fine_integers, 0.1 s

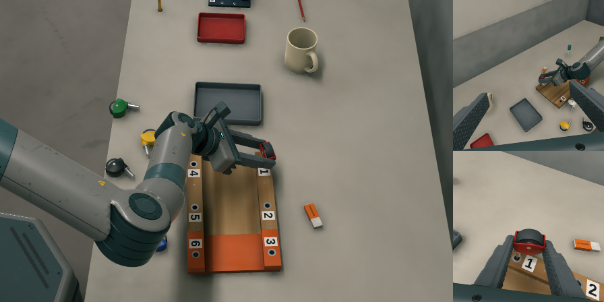R 693 -439 89, 75 -23 -62, -29 -96 0, 46. L 604 -13 538, 30 -78 -54, -93 -37 1, 128. Camera 52 -1121 1392, 36 46 -81, 81 -58 3
69347,-43936,8943,26875,-3988,13106,4591,60420,-1279,53789,19586,-13234,10582,12800

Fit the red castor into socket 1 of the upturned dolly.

69366,-43835,8594,26869,-4000,13141,3591,60411,-1295,53785,19577,-13233,10599,12800
